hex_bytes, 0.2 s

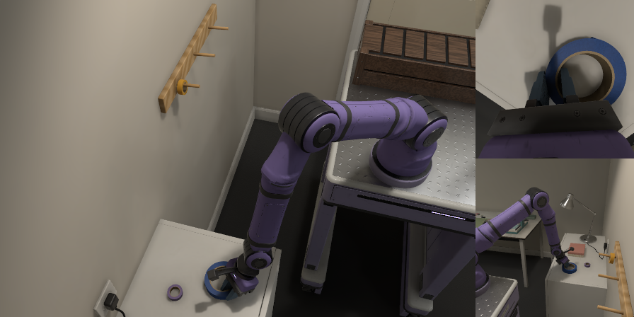R -38 1243 489, -42 87 -24, -51 -1 86, 23. Camera 2064, -1 78 62, 100 1 0

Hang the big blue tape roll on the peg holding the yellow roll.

82A8047B3800800800DE3
